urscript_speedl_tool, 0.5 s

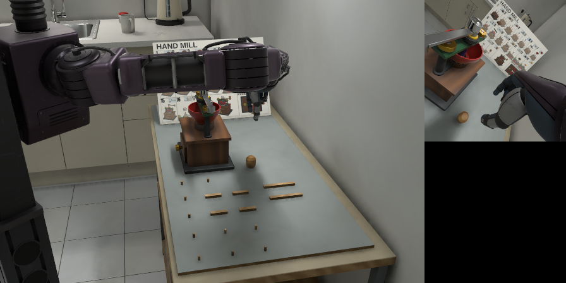R 114 471 1076, -1 100 0, -20 0 98, 27, tips 13 12 104, 13 66 105, 5 37 63, -8 34 56, -18 33 50. Base. Camera 656, 0 46 89, 100 0 0

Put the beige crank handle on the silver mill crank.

speedl(in_tool([0.000, 0.001, 0.190, 0.00, 0.00, 0.00]), a=5)
rq_move(168)
set_thumb([0.000, 0.000, 0.000])
set_index([0.000, 0.000, 0.000])
set_middle([0.000, 0.000, 0.000])
set_ring([0.000, 0.000, 0.000])
set_little([0.000, 0.000, 0.000])
set_base([0.000, 0.000, 0.000])
